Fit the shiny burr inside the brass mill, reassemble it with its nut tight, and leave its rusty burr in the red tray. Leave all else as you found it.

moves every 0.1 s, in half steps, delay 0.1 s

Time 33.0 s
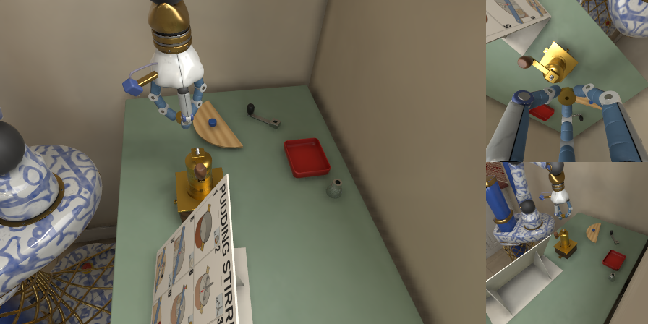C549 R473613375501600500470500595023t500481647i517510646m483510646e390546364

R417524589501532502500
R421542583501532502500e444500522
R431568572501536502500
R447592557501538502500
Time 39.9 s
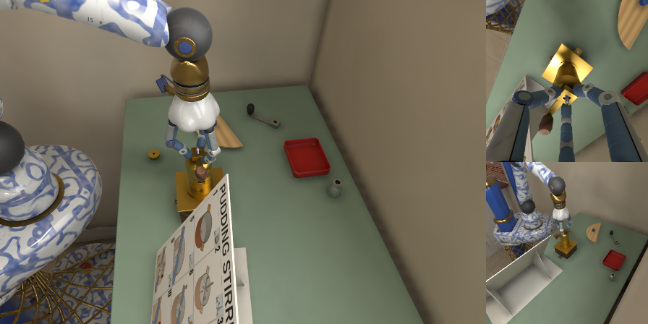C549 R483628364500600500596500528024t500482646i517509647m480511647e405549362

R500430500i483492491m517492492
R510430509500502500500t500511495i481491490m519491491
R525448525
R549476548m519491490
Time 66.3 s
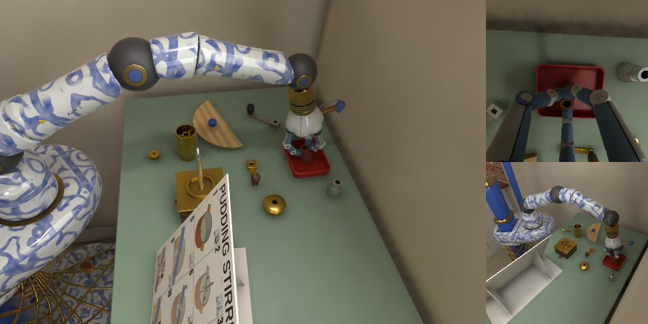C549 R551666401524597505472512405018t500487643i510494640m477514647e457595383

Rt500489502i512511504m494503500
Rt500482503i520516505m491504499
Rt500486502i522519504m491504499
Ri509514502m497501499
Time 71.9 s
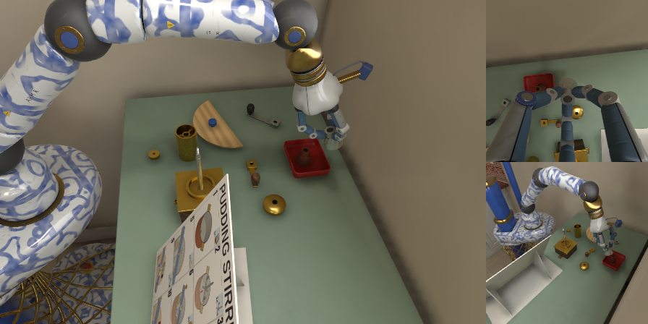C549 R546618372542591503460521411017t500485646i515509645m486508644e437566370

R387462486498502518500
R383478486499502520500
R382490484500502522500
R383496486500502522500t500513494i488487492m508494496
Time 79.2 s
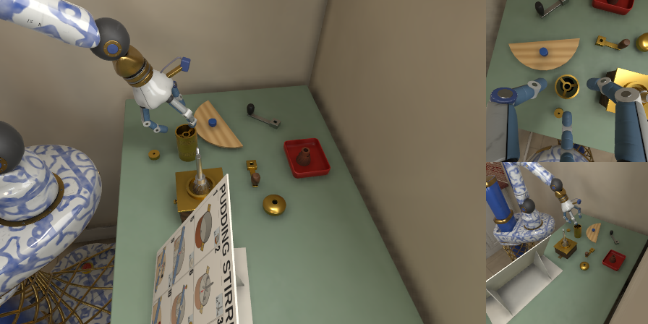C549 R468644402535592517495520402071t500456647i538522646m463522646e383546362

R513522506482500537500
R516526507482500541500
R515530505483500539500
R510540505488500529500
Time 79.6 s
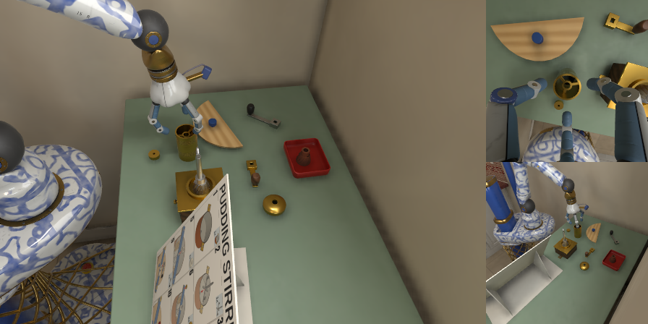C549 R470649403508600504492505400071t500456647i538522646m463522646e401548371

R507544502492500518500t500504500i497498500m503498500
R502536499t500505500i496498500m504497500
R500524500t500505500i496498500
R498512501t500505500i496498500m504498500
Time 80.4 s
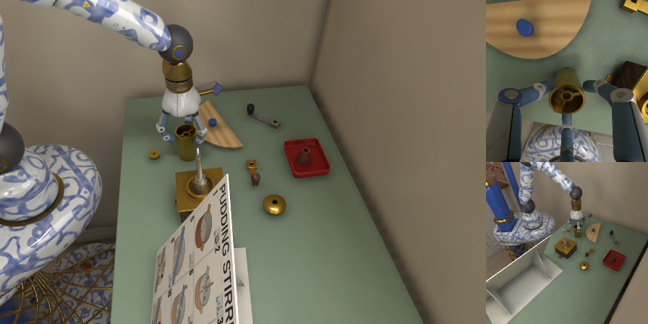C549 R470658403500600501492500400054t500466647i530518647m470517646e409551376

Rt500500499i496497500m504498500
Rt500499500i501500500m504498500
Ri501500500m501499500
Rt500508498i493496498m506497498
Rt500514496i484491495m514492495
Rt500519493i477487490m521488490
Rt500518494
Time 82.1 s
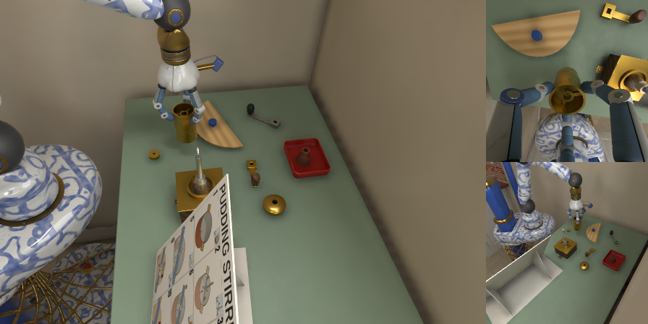C549 R471633403500600501483501401047t500468646i528517646m474515646e400548371

R503374490498518501500
R510380470500520500500
R517390446500520500500
R526418417499520503500
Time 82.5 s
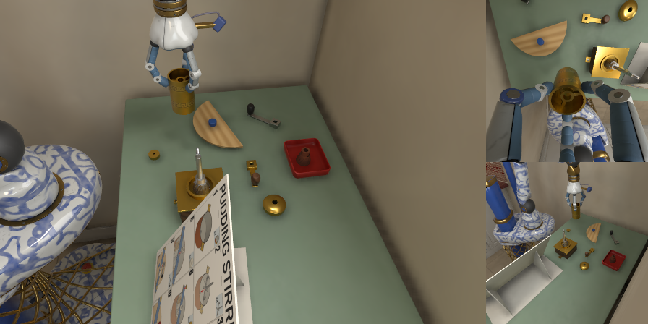C549 R473606395500600501468501405047t500468646i528517646m474515646e397547368

R533450397499520503500
R538478384500518500500
R537494385499516498500
R530504400498514501500
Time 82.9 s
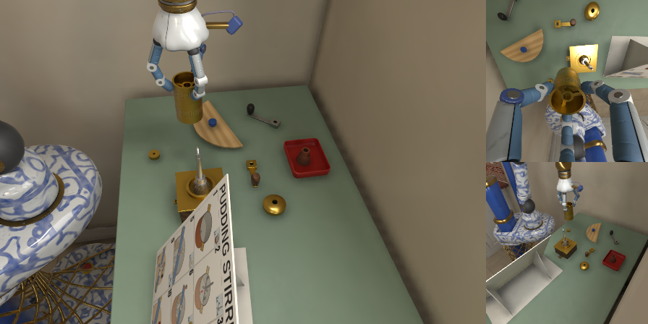C549 R481602372500600501456501410047t500468646i528517646m474515646e400548366

R522510425498512501500
R514516458
R503518486497504499500
hold
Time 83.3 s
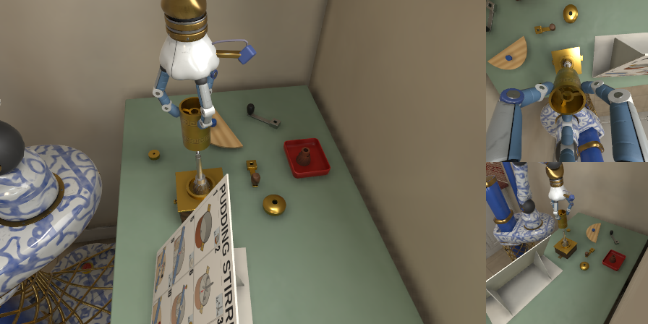C549 R483605364500600500451500413047t500468646i528517646m474515646e403548365

R500502500
R500498500
hold
hold
R499510503
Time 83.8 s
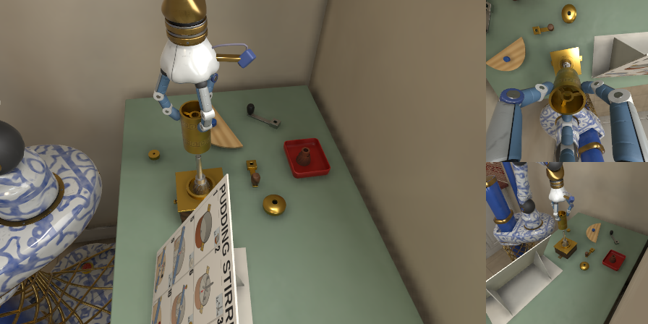C549 R483606364500600500451500413047t500468646i528517646m474515646e403548365

R498524505
R500546504
R498564501
R500576500
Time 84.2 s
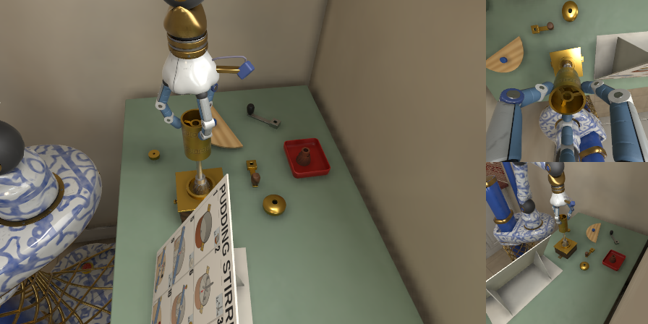C549 R483618364500600500451500413047t500468646i528517646m474515646e403548365

R500576500
R500568500
R498556501
R498552501
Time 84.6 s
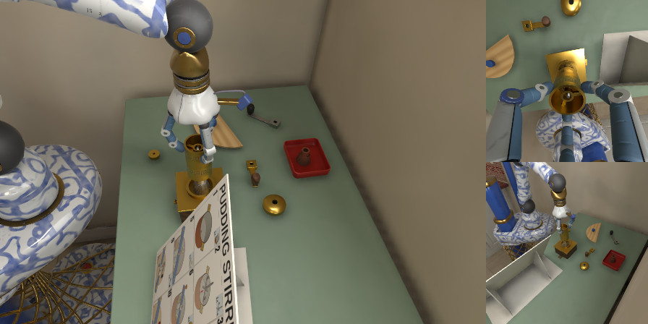C549 R483631365499600500451500413047t500468646i528517646m474515646e405549366

R500550500
R500548500
R501532502
R498522501
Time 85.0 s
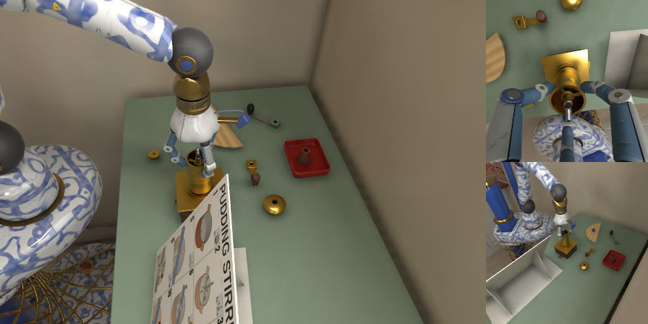C549 R483640364500600500451500413047t500469646i529517646m475516646e408550367

R500516500
R500508500
hold
hold
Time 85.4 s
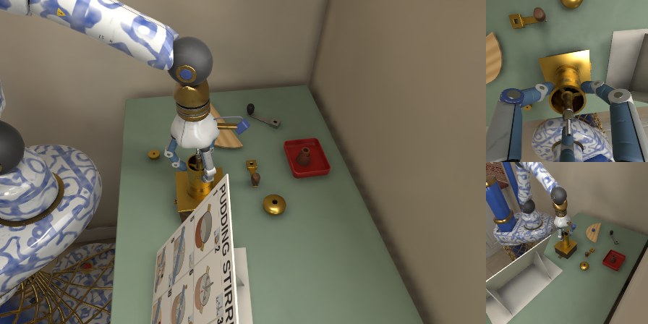C549 R483642364500600500451500413047t500469646i529517646m475516646e408550367

R501500502t500509498i489493497m510494497
Rt500499500i499500500m501500500
Ri501500500m499500500
Rt500498500i501501500m499500500
Rt500498500i501500500m498500500
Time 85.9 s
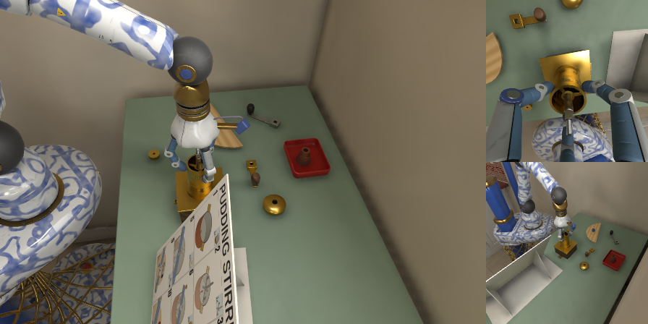C549 R483642365500600500451500413051t500467646i531518647m473517646e408550367

Rt500497500i502501500m498501500
Rt500492500i507504499m491505500
Rt500492500i508504499m491505500
Rt500493500i505503499
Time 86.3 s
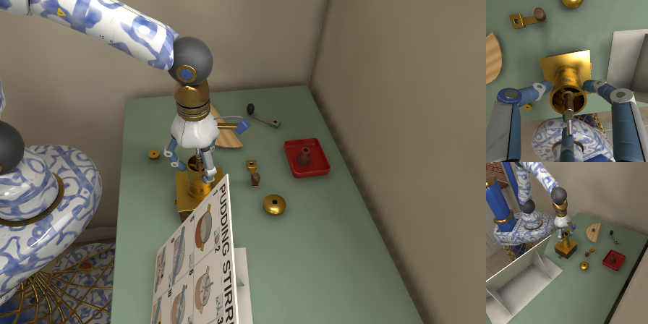C549 R483642365500600500451500413064t500460647i536521647m467520646e408550367

R500498500i502501500m496501500
R500488500
R500474500
R499448498
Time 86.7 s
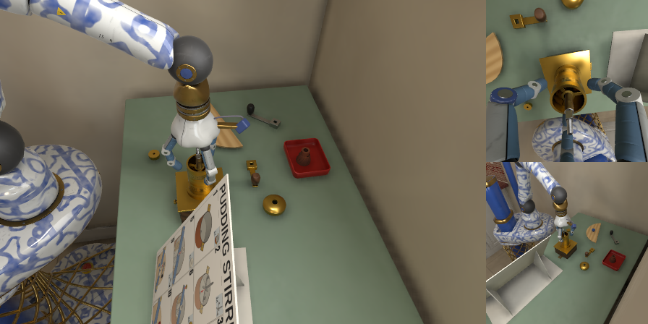C549 R483641365500600500451500413071t500457646i538522646m463521646e407550367

R500424500
R500412500
R500410500501498497500
R504418499500492489500
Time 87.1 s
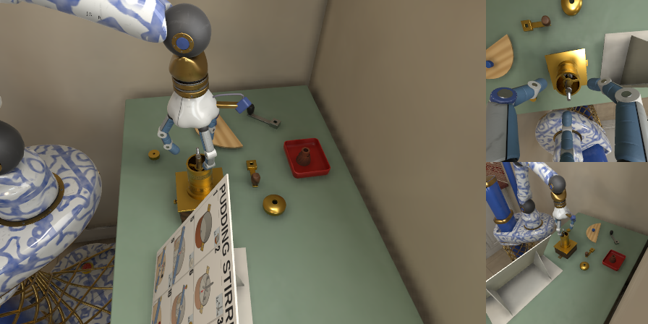C549 R483625365500600500452500413071t500457646i538522647m463521646e403548366

R509434496500486483500
R535460497497478475500
R567484495497474469500
R592502494495472465500
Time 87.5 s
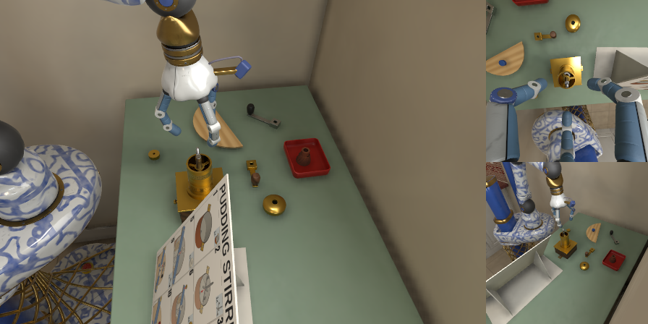C549 R491613364518598500466506406071t500457646i538522647m463521646e399547365

R606514491491470461500
R609532492489470461500
R602550492488470464500
R583574493488474468500
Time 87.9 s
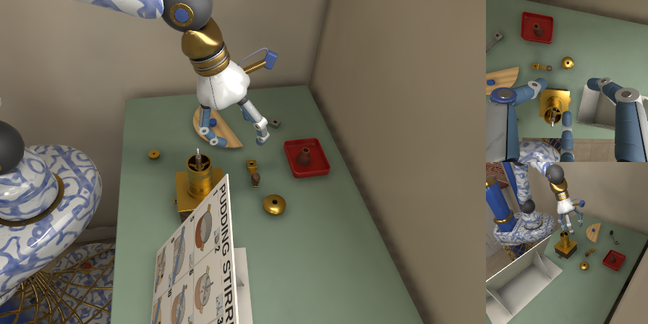C549 R514619363542591500489506401071t500457646i538522647m463521646e408550366

R561596496486478475500e542516497
R533612498490482485500
R514620499493486492500
R502614499493490498500
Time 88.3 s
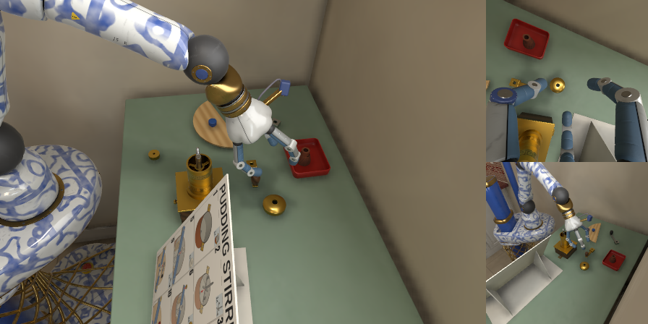C549 R523637362552585500502499400071t500457646i538522647m463521646e417553366

R497604499494492500500
R497580499496492500500
R498552501
R498526501
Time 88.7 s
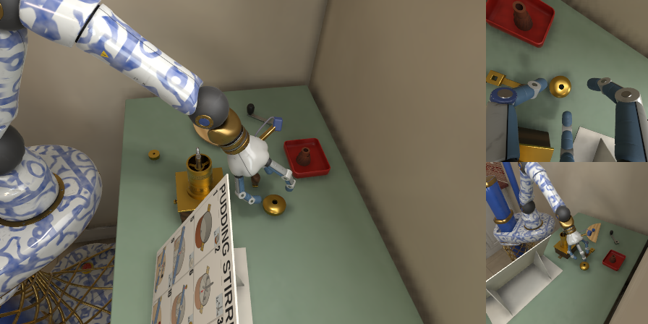C549 R523656362553585500508495400071t500457646i538522647m463521646e424557365

hold
hold
hold
R503502501500500506500
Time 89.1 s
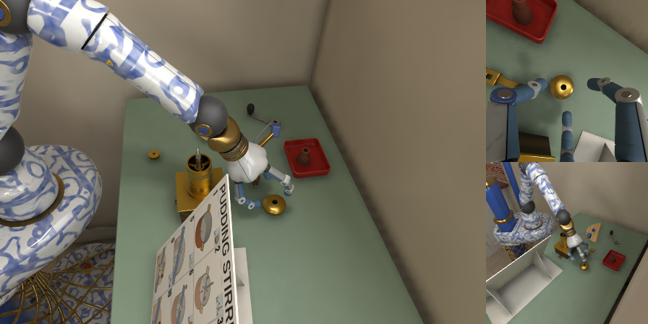C549 R523659362552585500508495400071t500457646i538522647m463521646e425557365

R506506500500498515500
R510512498500498528500
R513516499499500537500
R513518501498500539500
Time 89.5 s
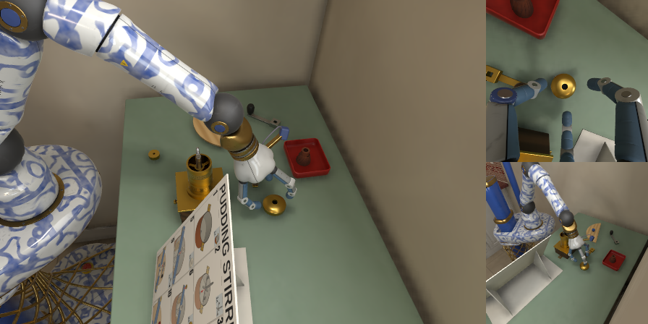C549 R524661362536593500509497400071t500457646i538522647m463521646e432562366

R513518501499500541500
R513522499501500540500
R513528499500500539500
R510536498500500528500
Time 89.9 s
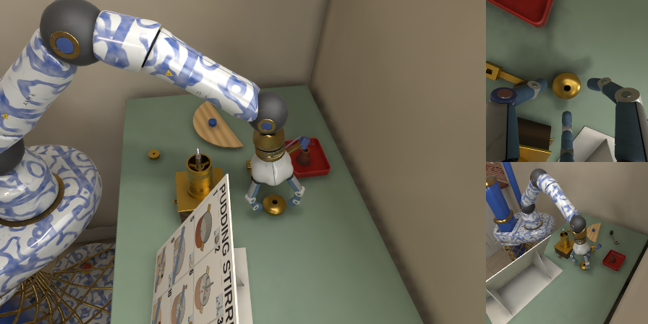C549 R526666362508600500510499400071t500457646i538522647m463521646e446575367

R506540500500500517500t500503500i498498500m502499500
R500534500t500505500i496497500m504498500
R500526500
R500512500t500505500i496498500m504498500
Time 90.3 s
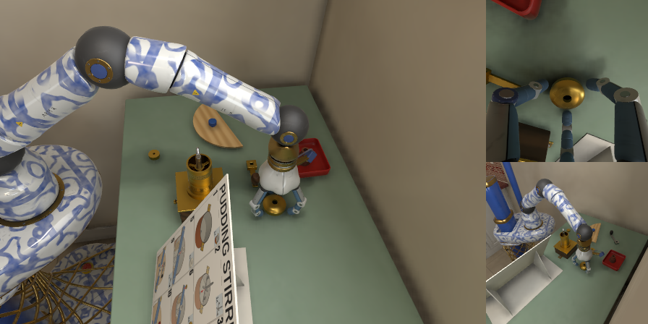C549 R527673362500600500510500400064t500461647i535520647m466520646e451581367

R500504500t500505500i496498500m504498500
Rt500505500i496498500m504498500
Rt500505500i496498500m504498500
Rt500505500i496498500m504498500
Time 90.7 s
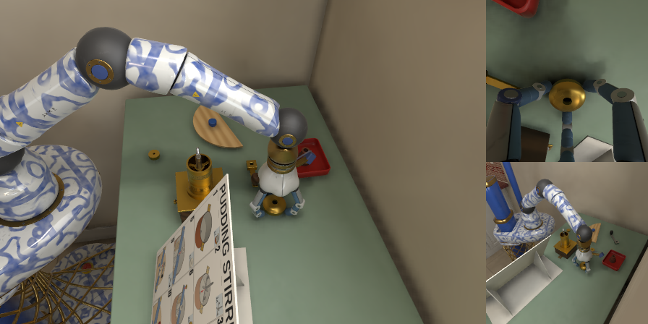C549 R527673362500600500510500400055t500466647i531518647m470518646e451582367

Rt500499500i500499500m504498500
Rt500499500m504498500
Rt500503499i497498499m502499499
Rt500509498i490495498m508495498
Rt500514496i484491495m514492495
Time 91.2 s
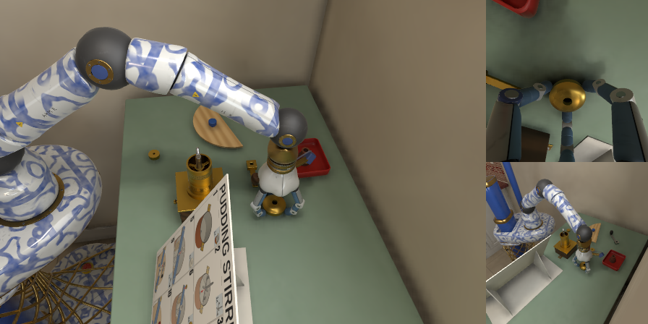C549 R527673362500600500510500400052t500466647i531518646m472517646e452582367

R500502500t500515496i482490494m516490494
Rm516491494
Rt500513496i484490494
Ri484489494
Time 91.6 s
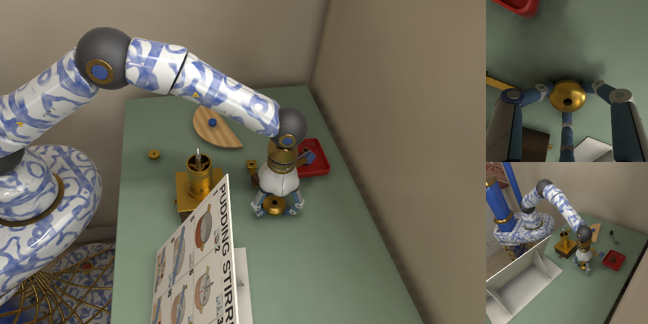C549 R527673362500600500510500400049t500468646i529518646m472516646e452582367

R500500500m516491494
R500486500
R500468500
R500442500500498500500
R500422500500494500500
R500396500500490500500
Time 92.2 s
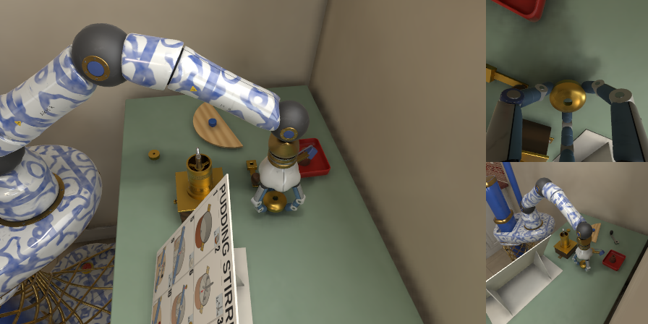C549 R527663362500600500512500401049t500468646i529517646m472516646e449578367

R498380501500488500500
R496370501500488500500
R490372502501488502500
R470376501499486503500
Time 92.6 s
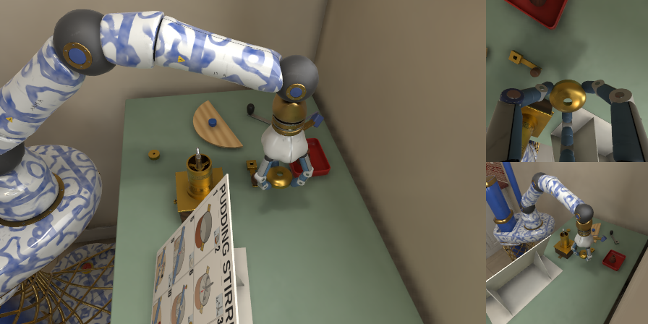C549 R526640362501600500520500402049t500468646i529517646m473516646e445573366

R445388502498484501500
R413414504500484500500
R391446506501486502500
R376472508501486502500
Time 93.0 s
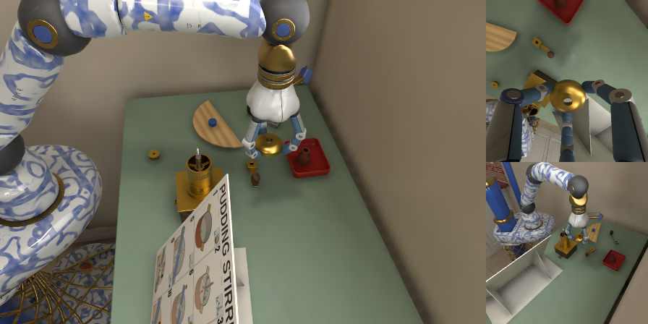C549 R512619363501600500531500405049t500468646i529517646m473516646e428559366

R376492508501488502500
R388502505501490502500
R412508505499492503500
R448518503499492503500
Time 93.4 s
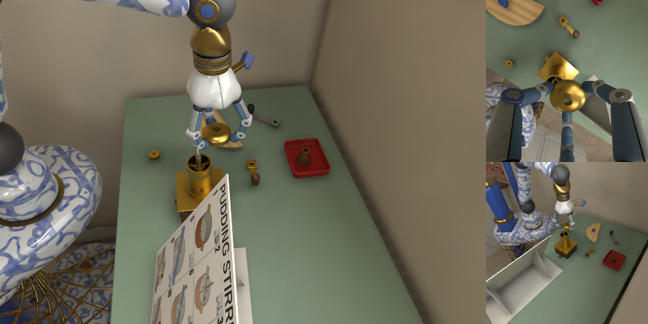C549 R488618364501600500538499408049t500468646i529517646m473516646e405549364

R477522502
R496516500
Rm517492494
hold
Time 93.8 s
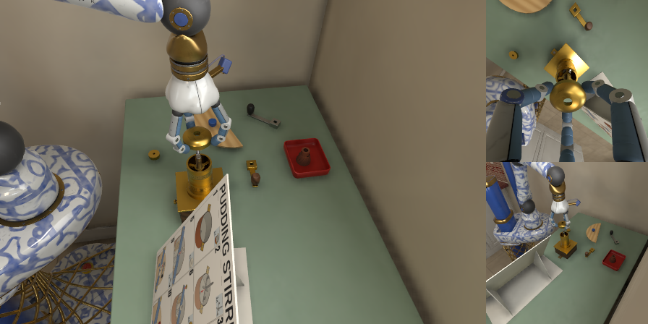C549 R483621364500600499541499409049t500468646i529517646m473516646e403549364

hold
R500512500
R498524501503500501500
R498538501
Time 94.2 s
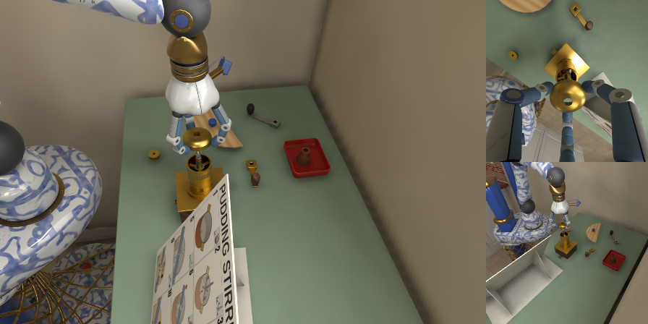C549 R483623364500600500541500409049t500468646i530517646m473517646e404549364

R500546500
R500542500
R500534500
R498526501
